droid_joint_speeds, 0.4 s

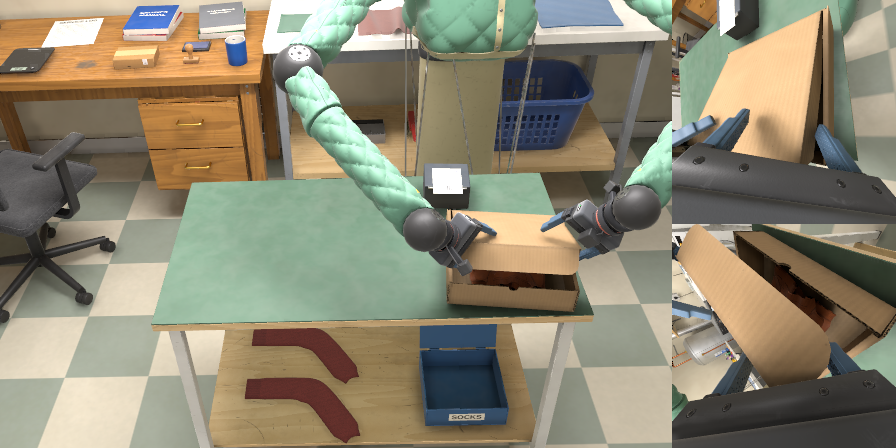R joints 78 31 -100 68 -41 75 -8, 856 -91 128, -45 63 -64, 29 -57 -77, 85. L joints 83 29 -103 70 -50 78 4, 858 94 145, -45 -45 -77, 29 74 -60, 92. Torso joints 792. Base. Camera 2058 -355 1165, -78 -3 -62, -1 100 -4

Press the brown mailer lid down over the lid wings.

[0.00, 0.00, 0.00, -0.01, 0.00, 0.00, 0.00, 0.27, 0.06, 0.05, 0.01, 0.04, -0.06, 0.09, -0.12, 0.17, 0.000, 0.000, 0.000, 0.000]
